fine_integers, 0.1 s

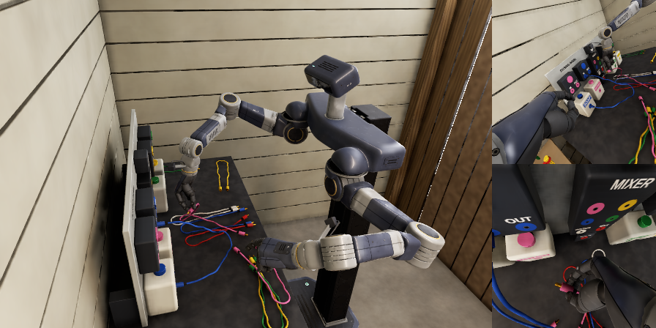R 555 -52 188, -30 53 -80, 62 -53 -58, 8, tips 15 35 124, 24 58 126, 7 57 125, -10 42 56, -22 42 51. L 409 425 335, 13 -32 -94, -75 58 -30, 0, tips 32 -78 94, 29 -110 121, 5 -40 64, -10 -38 58, -22 -38 54. Base. Camera 639 1028 1014, -23 -83 -51, -97 25 2
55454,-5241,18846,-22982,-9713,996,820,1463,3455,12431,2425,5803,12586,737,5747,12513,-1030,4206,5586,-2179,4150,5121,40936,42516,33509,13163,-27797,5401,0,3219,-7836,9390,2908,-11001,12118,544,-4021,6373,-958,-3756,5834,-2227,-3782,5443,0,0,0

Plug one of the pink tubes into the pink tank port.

55862,-4166,17830,-23225,-7818,492,0,1792,5674,11642,2184,4572,12125,605,4764,12004,-1006,4198,5585,-2137,4146,5115,40949,42540,33494,13161,-27806,5394,0,3225,-7826,9392,2902,-10997,12121,542,-4026,6369,-984,-3721,5913,-2215,-3787,5435,-1,5,2
